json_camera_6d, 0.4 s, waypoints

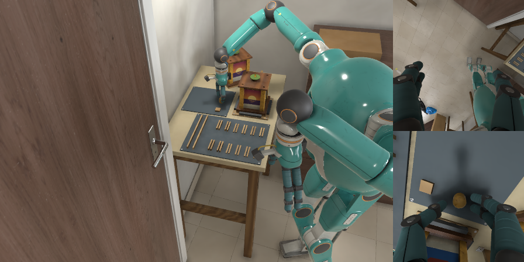R 127 -172 1813, 5 75 66, -13 -65 75, 44, tips 0 -31 145, 12 30 146, -12 30 146. L 211 125 890, 5 74 67, -18 -65 74, 126, tips 0 75 145, 12 -74 147, -12 -74 147. Base. Camera 1111, -5 -75 -66
{"right": {"position": [0.127, -0.172, 1.813], "rotation": [-0.991, 0.120, -0.061, -0.125, -0.648, 0.751], "gripper": 0.044, "thumb": [0.000, -0.031, 0.145], "index": [0.012, 0.030, 0.146], "middle": [-0.012, 0.030, 0.146]}, "left": {"position": [0.211, 0.125, 0.890], "rotation": [-0.983, 0.154, -0.098, -0.176, -0.651, 0.739], "gripper": 0.126, "thumb": [0.000, 0.075, 0.145], "index": [0.012, -0.074, 0.147], "middle": [-0.012, -0.074, 0.147]}, "base": [0.000, 0.000, 0.000]}

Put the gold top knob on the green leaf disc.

{"right": {"position": [0.128, -0.161, 1.823], "rotation": [-0.988, 0.133, -0.080, -0.148, -0.646, 0.749], "gripper": 0.034, "thumb": [0.000, -0.026, 0.145], "index": [0.012, 0.027, 0.146], "middle": [-0.012, 0.027, 0.147]}, "left": {"position": [0.211, 0.125, 0.890], "rotation": [-0.983, 0.154, -0.098, -0.176, -0.650, 0.739], "gripper": 0.126, "thumb": [0.000, 0.075, 0.145], "index": [0.012, -0.074, 0.147], "middle": [-0.012, -0.074, 0.147]}, "base": [0.000, 0.000, 0.000]}
